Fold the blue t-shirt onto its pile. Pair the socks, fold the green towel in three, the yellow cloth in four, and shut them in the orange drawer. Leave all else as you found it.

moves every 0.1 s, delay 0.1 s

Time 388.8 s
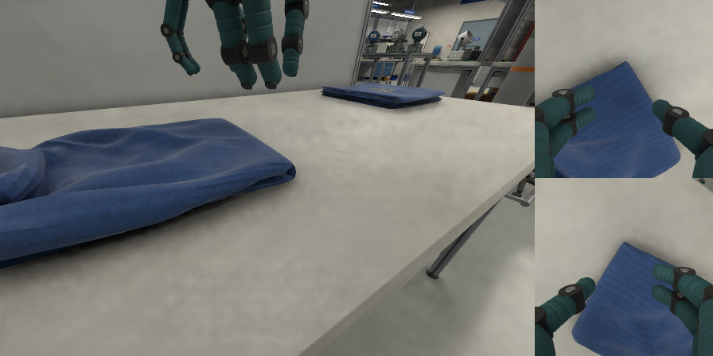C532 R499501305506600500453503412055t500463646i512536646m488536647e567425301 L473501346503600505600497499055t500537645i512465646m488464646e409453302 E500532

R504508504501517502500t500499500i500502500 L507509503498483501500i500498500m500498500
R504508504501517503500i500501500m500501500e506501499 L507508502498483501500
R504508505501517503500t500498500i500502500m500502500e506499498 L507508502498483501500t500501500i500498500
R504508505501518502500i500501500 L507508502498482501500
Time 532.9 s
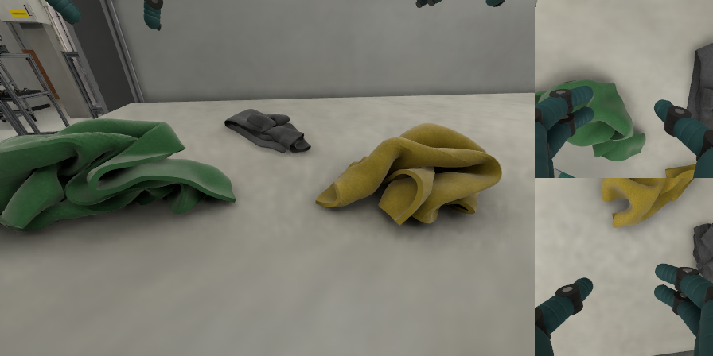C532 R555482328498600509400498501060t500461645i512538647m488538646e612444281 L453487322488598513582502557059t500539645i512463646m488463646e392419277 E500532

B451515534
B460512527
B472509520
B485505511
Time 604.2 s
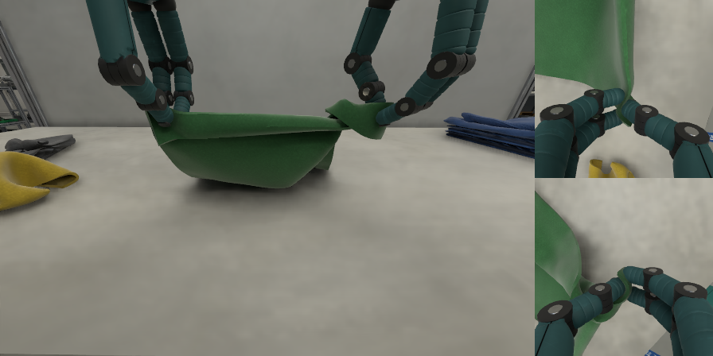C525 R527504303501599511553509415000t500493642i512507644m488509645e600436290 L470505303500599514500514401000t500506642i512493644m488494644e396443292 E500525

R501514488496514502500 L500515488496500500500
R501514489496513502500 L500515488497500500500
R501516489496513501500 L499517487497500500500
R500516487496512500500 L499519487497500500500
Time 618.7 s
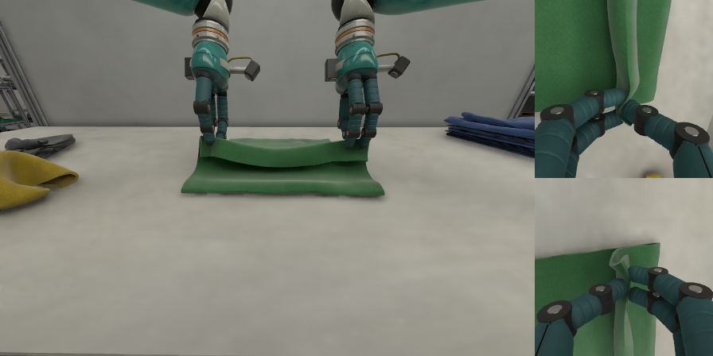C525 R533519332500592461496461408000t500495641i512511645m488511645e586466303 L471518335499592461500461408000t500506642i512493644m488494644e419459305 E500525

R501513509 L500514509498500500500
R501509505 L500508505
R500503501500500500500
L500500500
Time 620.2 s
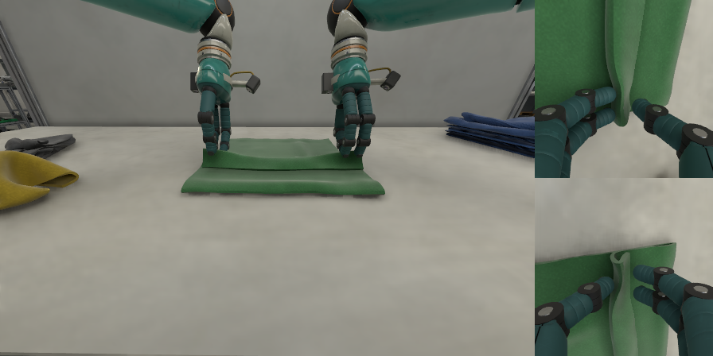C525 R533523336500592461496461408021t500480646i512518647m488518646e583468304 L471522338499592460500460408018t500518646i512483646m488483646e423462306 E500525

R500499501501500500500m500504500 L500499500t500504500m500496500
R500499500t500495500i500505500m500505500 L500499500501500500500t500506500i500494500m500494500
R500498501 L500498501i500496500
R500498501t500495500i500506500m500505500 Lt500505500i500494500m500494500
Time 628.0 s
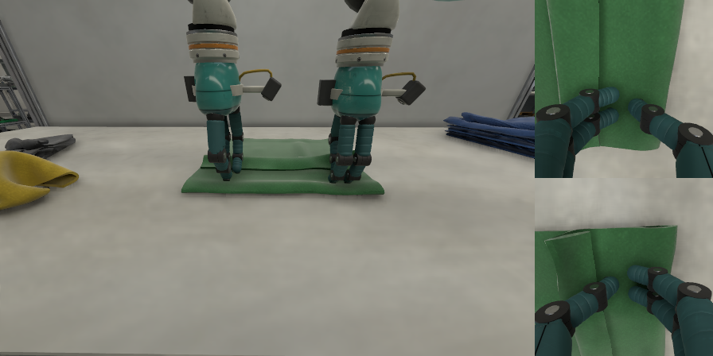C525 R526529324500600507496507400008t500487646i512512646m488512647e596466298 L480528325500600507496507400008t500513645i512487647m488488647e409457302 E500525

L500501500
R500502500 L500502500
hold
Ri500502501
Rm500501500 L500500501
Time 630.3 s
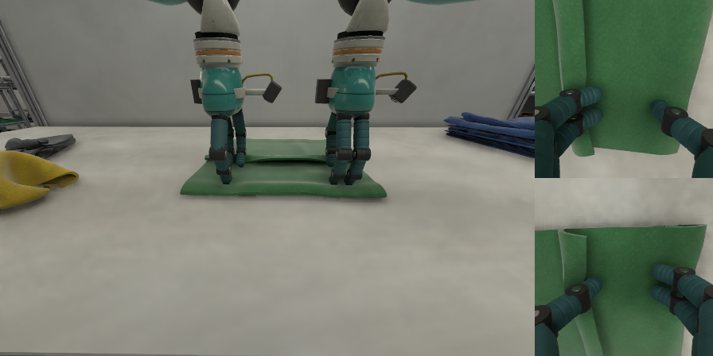C525 R526528328500600507496507400048t500469645i512535646m488535646e595466298 L480528330500600507496507400047t500535645i512471646m488471646e411458303 E500525

R500501503i500505501 L500501503
R500502503t500495500i500506501m500506501 L500501502t500507500i500495500m500495500
R501502502i500504501 L500501502
R500501502t500495500i500505500m500505501 L500501503t500507500i500495500m500495500
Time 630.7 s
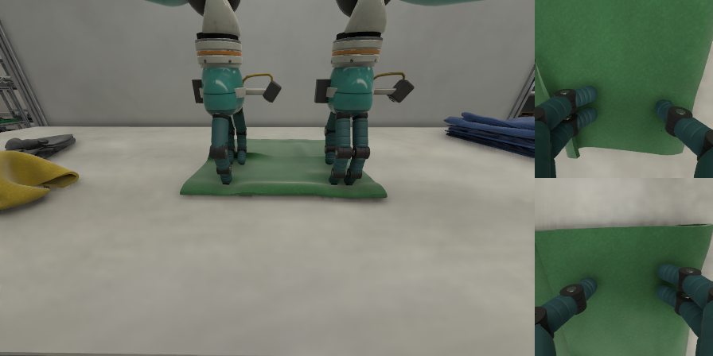C525 R526528329500600507496507400059t500464645i512540646m488540646e595467299 L480528331500600507496507400057t500540645i512466646m488466646e411458303 E500525

R500502503i500504500 L500501503
R501502503t500495500i500505500m500506500 L500501503t500506500i500495500m500495500
R501502503i500504500 L500501503i500496500
R500501503t500495500i500505500m500506500 L500501503t500506500i500494500m500495500
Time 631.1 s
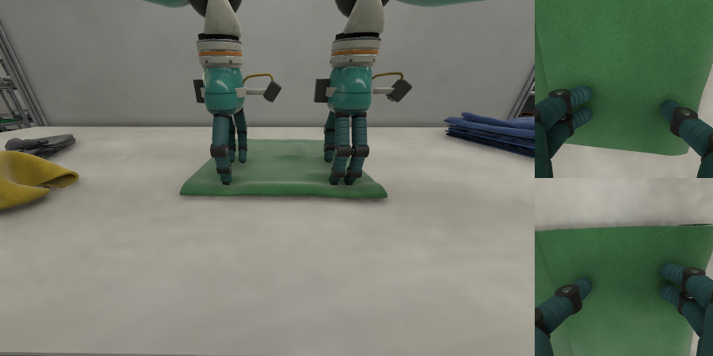C525 R526528330500600506496506400068t500459645i512544646m488544647e594467299 L480528332500600507496507400067t500545645i512461646m488461646e411458303 E500525

R500502503 L500501503i500496500
R501502503t500495500i500505500m500506500 L500501503t500506500i500495500m500495500
R501502503 L500501503
R500501503t500495500i500505500m500506500 L500501503t500506500i500495500m500495500
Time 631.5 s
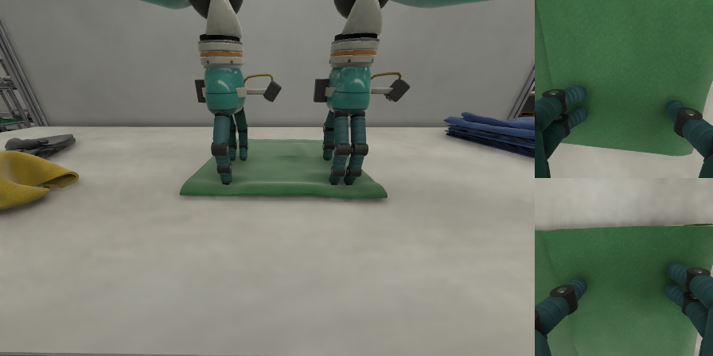C525 R526528332500600506496506400077t500454645i512549646m488549646e594467299 L480528333500600507496507400077t500550645i512456646m488456646e412458303 E500525

R500501503i500504500 L500501503
R500502503t500495500i500505500m500506500 L500501503t500505500i500496500m500496500
R500502503i500504500m500504500 L500501503t500504500i500496500m500496500
R500502503t500495500i500506500m500505500 L500501503m500496500
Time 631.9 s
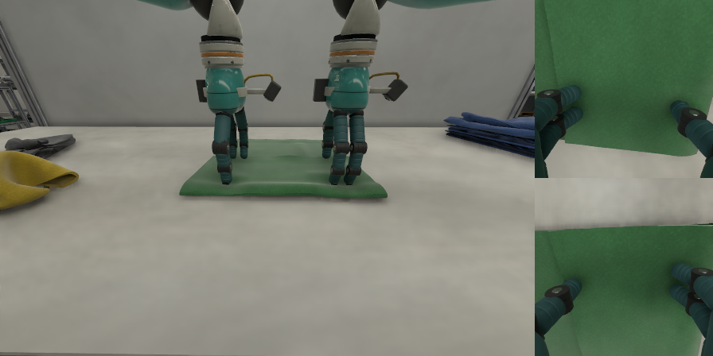C525 R526528333500600506496506400087t500449646i512554646m488554646e594467299 L480528335500600507496507400087t500555645i512451646m488451646e412458303 E500525

R500501503 L500501503t500504500i500496500m500496500
R500501503t500495500i500506500m500506500 L500501503m500497500
R500502502t500497500i500504500 L500501503t500505500i500495500m500495500
R501502502 L500501503t500503500
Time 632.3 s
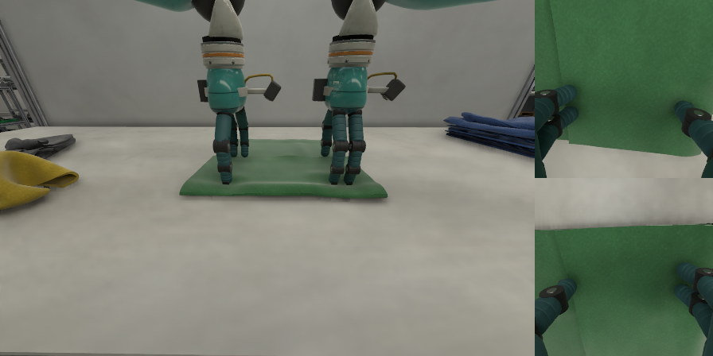C525 R526528334500600506496506400097t500444646i512559646m488559646e593467299 L480528336500600507496507400095t500559645i512447647m488447646e413459303 E500525

R501502502i500501500m500501500
Ri500499500m500499500 Lm500499500
Rm500498500 Lt500499501
Ri500497500m500497500 Lt500498501
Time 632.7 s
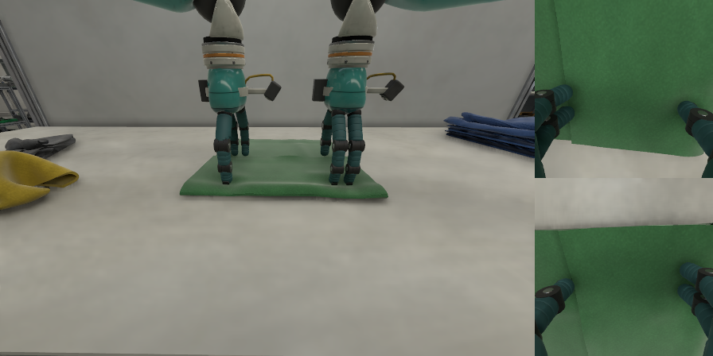C525 R526528335500600506496506400101t500442646i512561646m488561646e593467300 L480528337500600507496507400102t500562645i512443647m488443646e413459304 E500525

R501500501t500502500i500495500m500496500 L499499501t500497500m500501500
R502492503i500496501m500496501 L498491503500500500500t500492501i500504501m500505501
R503482506500499500500t500512501i500490502m500489502 L498483506499500500500t500495500i500503500m500504500
R503480507499499500500t500502500i500495500m500495500 L498480507498500500500t500498500i500501500m500502500
R503483508498500500500i500496500m500496500 L497483507t500491500i500507500m500507500
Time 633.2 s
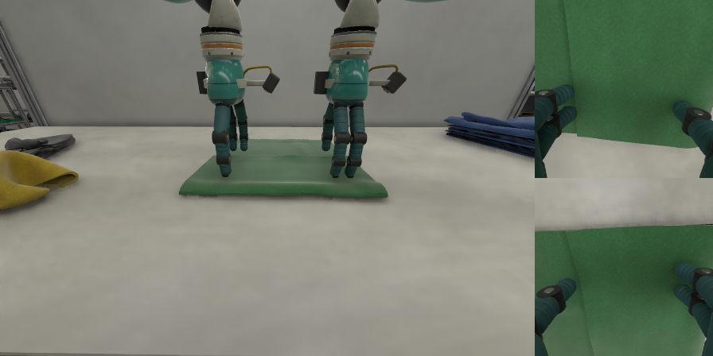C525 R527524336500600506497506400092t500446646i512555647m488556647e593465299 L480524338500600506496506400093t500556646i512445647m488446647e413457303 E500525

R504488509t500497499i500498499m500498499 L497489508499499500500t500499500i500503500m500503500
R504492509t500501500i500496500m500496500 L497493509t500498500i500504500m500505500
R504494510t500504500i500496500m500495500 L497494510t500499500i500504500
R503495511t500505500i500495500m500495500 L498494511t500497500m500505500
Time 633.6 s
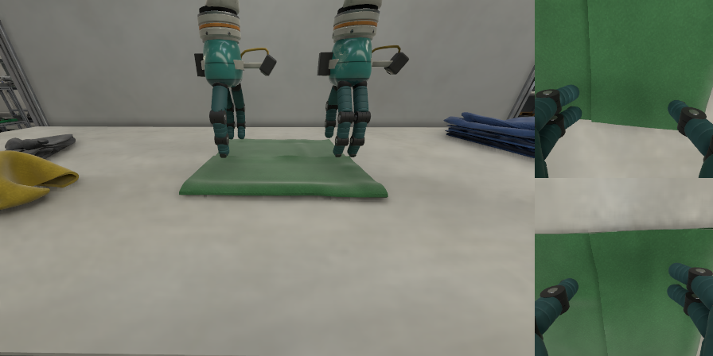C525 R529519340500600504497504400086t500446646i512550647m488550647e592462300 L478519341500600504497504400086t500553646i512449647m488451647e413455303 E500525

R503495511499500500500i500495500m500495500 L498496511499500500500t500496500i500504500m500504500
R504495511t500507500i500495500m500495500 L497496512t500492500i500504500m500505500
R504496512t500503500i500495500m500495500 L497496513t500496500i500505500m500505500
R504497513t500506500i500495500m500495500 L497496513t500494500i500505500m500505500
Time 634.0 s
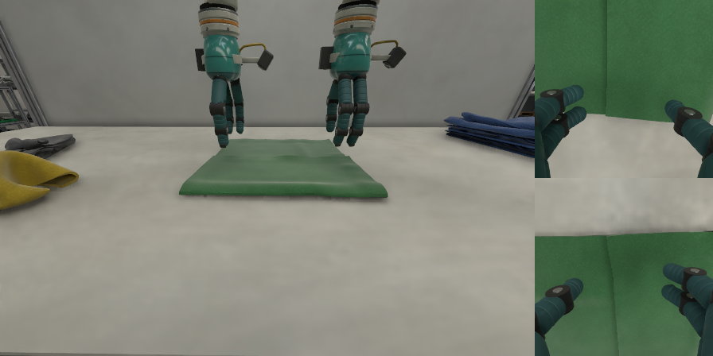C525 R530516345500600503497503400073t500454646i512544647m488544647e590461301 L477516347500600503497503400074t500546646i512455647m488456647e416454304 E500525

R504497514500500499500t500502500i500495500m500495500 L497497514t500493500i500505500m500505500
R504496514499500499500t500504500i500495500m500495500 L497497515t500494500i500505500m500505500
R504497514t500505500i500495500m500495500 L497498516499500500500t500496500i500505500m500505500
R504497515t500508500i500495500m500495500 L497498517t500495500i500505500m500505500
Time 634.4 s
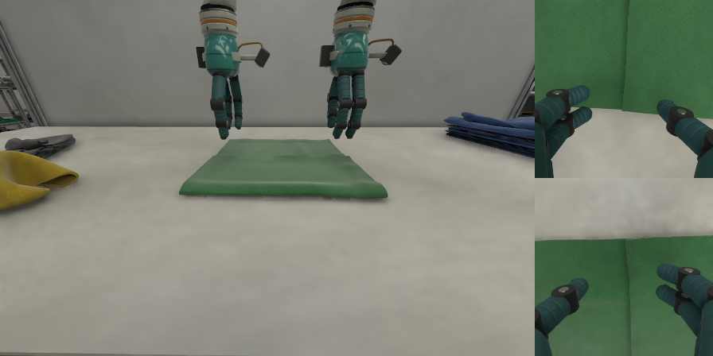C525 R532515351501600502497502400065t500457646i512539647m488539647e588461302 L476515352500600502497502400062t500540646i512460647m488462647e418454304 E500525

R504498516t500505500i500495500m500495500 L498498517t500495500i500505500m500505500
R504498516500500500500t500505500i500495500m500495500 L497498518t500495500i500505500m500505500
R504499517t500505500i500495500m500495500e489496504 L497499519t500495500i500505500m500505500
R503499518500500500500t500505500i500495500m500495500 L497499520500500501500t500494500i500505500m500505500
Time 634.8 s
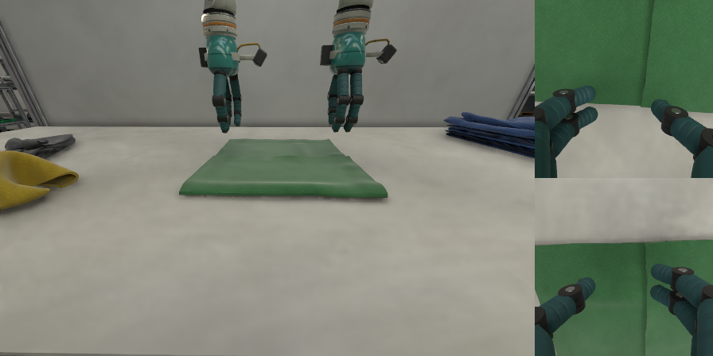C525 R534514358500600502497502400052t500464646i512533647m488533647e585461303 L474514360501600501497501400051t500535646i512466647m488467647e422455306 E500525

R504498518500500500500t500505500i500495500m500495500 L497500520t500494500i500505500m500505500
R504500516t500505500i500496500m500496500 L497501519t500497500i500503500m500501500
R503500511500500500500t500506499i500495499m500496499 L498499512500500500500t500491498i500507499m500507499
Rt500513497i500490498m500490498 L500499504t500499500i500503500m500502500
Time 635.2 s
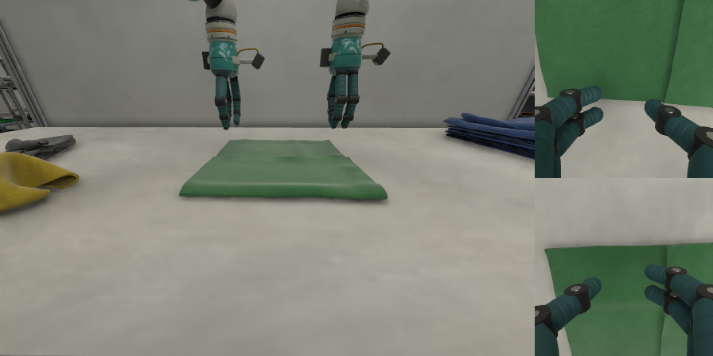C525 R535514365500600501497501400040t500470646i512528647m488528647e579460305 L473514368500600501497501400040t500529646i512471647m488472647e431456307 E500525

Rt500503499i500498499m500498499
Rt500497501i500502501m500502501
R500500500 Lt500501500 B501500500
Rt500497501i500503501 B510500500
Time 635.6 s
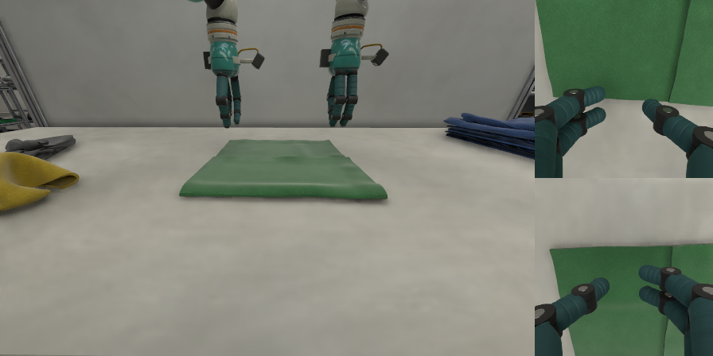C525 R535514366500600501497501400030t500476645i512523646m488523646e578460305 L473514369500600501497501400036t500527646i512474647m488475647e432457307 E500525

B525500500
B537500500
B539499500
B531499500
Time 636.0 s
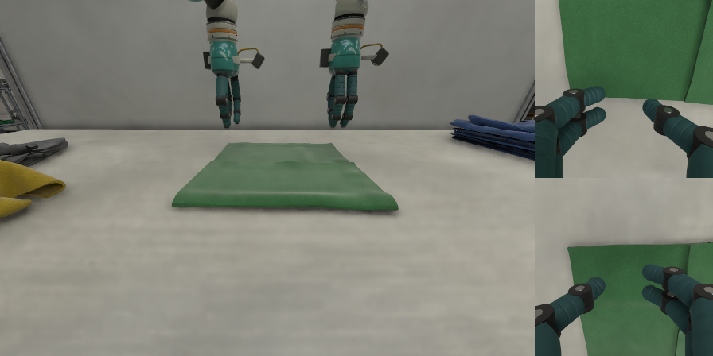C525 R535514366500600502497502400035t500473645i512526647m488526647e578460306 L473513369500600501497501400036t500527646i512474647m488475647e432457307 E500525

L500498497 B515500500
hold
hold
hold
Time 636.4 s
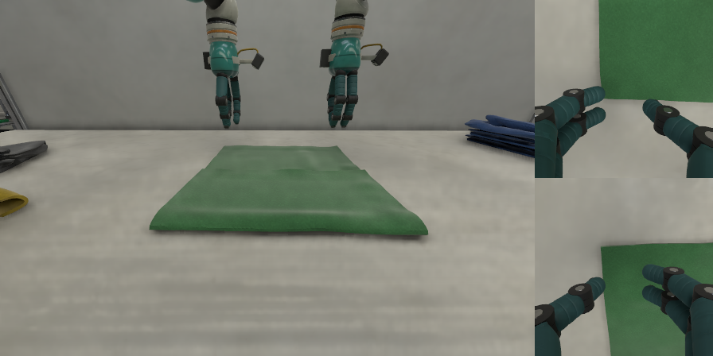C525 R535514366500600501497501400035t500473645i512526647m488526647e578460305 L473514369500600500497500400036t500527646i512474647m488475647e432456307 E500525

hold
hold
hold
hold
